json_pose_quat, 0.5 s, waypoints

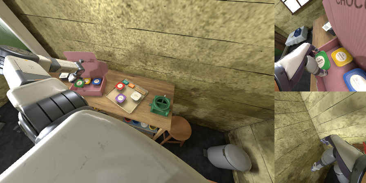R 327 -483 397, 87 32 -36, 44 -83 33, 96, tips 15 -12 123, 21 106 124, 4 106 125, -13 107 122, -28 104 102. L 258 796 124, 11 7 -99, 55 -83 1, 53, tips 14 -1 125, 15 -93 126, 6 -45 62, -11 -43 56, -22 -42 51. Base. Head 36 54. Camera 109 43 753, 47 34 -81, 58 -81 0
{"right": {"position": [0.327, -0.483, 0.397], "rotation": [0.003, 0.774, 0.288, 0.564], "gripper": 0.096, "thumb": [0.015, -0.012, 0.123], "index": [0.021, 0.106, 0.124], "middle": [0.004, 0.106, 0.125], "ring": [-0.013, 0.107, 0.122], "little": [-0.028, 0.104, 0.102]}, "left": {"position": [0.258, 0.796, 0.124], "rotation": [0.015, -0.956, -0.288, -0.064], "gripper": 0.053, "thumb": [0.014, -0.001, 0.125], "index": [0.015, -0.093, 0.126], "middle": [0.006, -0.045, 0.062], "ring": [-0.011, -0.043, 0.056], "little": [-0.022, -0.042, 0.051]}, "base": [0.000, 0.000, 0.000], "head": [0.620, 0.951]}

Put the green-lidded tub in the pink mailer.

{"left": {"position": [0.256, 0.798, 0.061], "rotation": [0.017, -0.955, -0.288, -0.065], "gripper": 0.038, "thumb": [0.014, -0.011, 0.126], "index": [0.015, -0.084, 0.128], "ring": [-0.010, -0.043, 0.056], "little": [-0.021, -0.041, 0.052]}, "base": [0.000, -0.001, 0.000]}
